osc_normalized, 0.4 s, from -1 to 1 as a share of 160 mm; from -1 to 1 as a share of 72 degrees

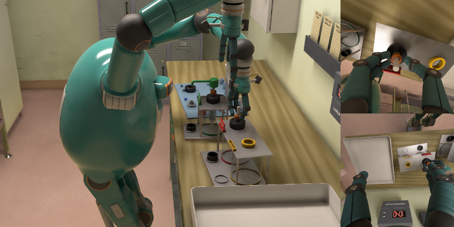R 342 -352 450, 0 0 -100, 0 100 0, 126, tips 0 -75 146, 12 74 147, -12 74 147. L 422 -146 197, 0 0 -100, 33 -95 0, 29, tips 0 24 146, 12 -23 147, -12 -23 147. Base. Camera 128 -1537 868, 3 90 -43, 100 -4 0

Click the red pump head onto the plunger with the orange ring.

[0.000, 0.000, 0.000, 0.000, 0.000, 0.000, -1.00, 0.000, 0.000, 0.000, 0.000, 0.000, 0.000, 0.000, 0.000, 0.000, -0.010, 0.017, 0.301, 0.000, 0.000, -0.003, 0.52, 0.000, 0.012, 0.000, 0.000, 0.000, 0.000, 0.000, -0.009, 0.000, 0.000, 0.000, 0.000]
